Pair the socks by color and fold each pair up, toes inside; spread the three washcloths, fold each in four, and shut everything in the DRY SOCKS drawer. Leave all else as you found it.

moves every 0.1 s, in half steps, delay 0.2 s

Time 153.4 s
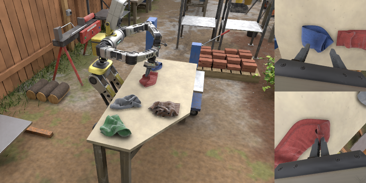C534 R525745667474593474434463434005e493682625 L550733738500600500459500409064e531677807

R523530528486492512500e535494582 L510502529e489512519
R524530525485494510500e528508575 L509498525e489510517
R520532523488496510500e522528570 L505500523
R514530517491496508500e512528552 L504500517
R508522512494498506500e506518534 L502500511
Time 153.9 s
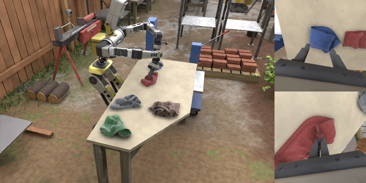C534 R532752675465585460444447436005e503683646 L553733747500600500459500409064e528678814

R503512505
R503506501
hold
hold
R500500500500500500525
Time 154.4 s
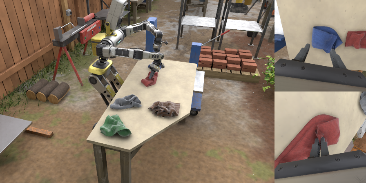C534 R534757677462582456447442438005e505687654 L553733749500600500459500409064e526678816

hold
hold
hold
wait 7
R509484511 L501500502500500500494
R519466521502500499500
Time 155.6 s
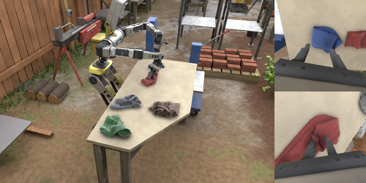C534 R534757677462582456447442438030e505687654 L553733748500600500459500409064e527678816

R516446518507500493500e501456504 L500500500500500500494e502500499
R506434506513500487500e493434471 L501500497e503498498
R497426488520500482500 L497500492500500500493
R491428475523500480500 L498502489
R484434465526500481500 L497504488
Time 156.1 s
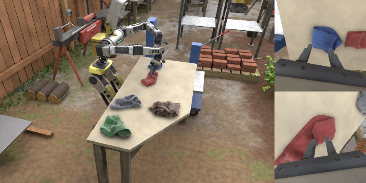C534 R536744680468587462444450434030e504678654 L553733748500600500459500409045e527678816

R483442459524502482500 L497506485
R480448451519502485500 L495506477498500501500
R477454443514502488500 L494506468497500502500
R475460433512502490500 L491508461497498502500
R474462424514502488500 L489510457
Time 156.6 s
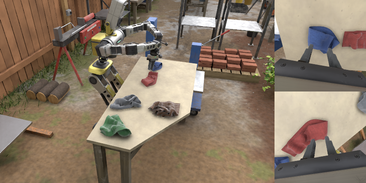C534 R532728669484597481437475427030e493666629 L552735744500600499458499409045e528678813

R471466419514502488500 L488510453497498499500
R470468417512502490500e415496432 L488510448496500501500
R470472417512502490500e413500440 L488512448
R471474416512502490500 L486514449497498502500
R470474417509502492500 L487518451497498502500
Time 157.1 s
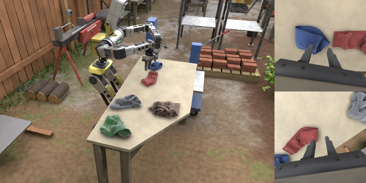C534 R524718648494600493434491426030e473664609 L549737731499600496459496409045e533680804

R468476418507504496500 L488518453496498501500
R466478419 L488522453496498501500e511508466
R465480418500504500500 L487526454494498502500e510510465
R467484417 L490534459e509512470
R469490420498504501500 L490540466495500503500
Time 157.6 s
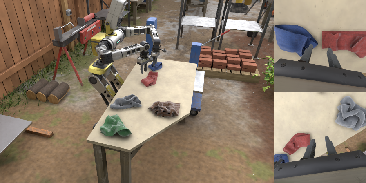C534 R516712626500600501432501427030e451667598 L546743718497600493461493408045e537682794

R476494434498506501500 L492544477497500502500
R484496453500508500500 L495542489
R492500474500506500500 L498526497
hold
R500500500
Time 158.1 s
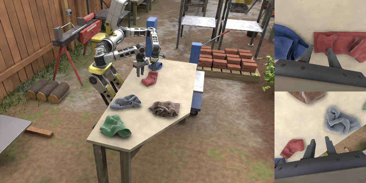C534 R509710608500600501428501431030e440670595 L544753711496599490462490408045e538687788

L500500500
hold
hold
L502508499
L503516501
L503522501
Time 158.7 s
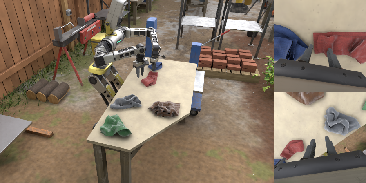C534 R509710608500600500427500431030e440670595 L544753711496599490462489408045e538688788

L503524501
L500522500
L500518500
L500514500
L500512500
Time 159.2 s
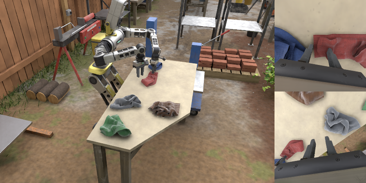C534 R509710608500600500428500431030e440670595 L544759711496599490462489408045e538690787

L500508500
L500508500
hold
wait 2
L499508498500500500494
L499508496
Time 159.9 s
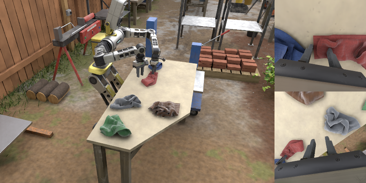C534 R509710608500600500428500431030e440670595 L544761711496599490462490408045e538691787

L497508495
L496508493
L495508492
L495508492499500503494
L496508493
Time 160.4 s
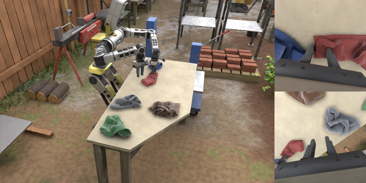C534 R509710608500600500427500431030e440670595 L544761710497600491462490408039e538691786

L496506493499500503494
L495506492
L494506494500500500494
L495506496
L495506496501500502494
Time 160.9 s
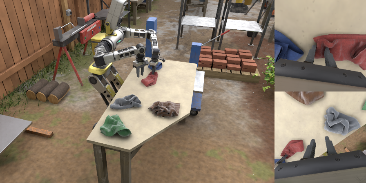C534 R509710608500600500427500431030e440670595 L543761708496599490462490408022e539692784

hold
L497506499500500500494
hold
L498508501501500502497
hold
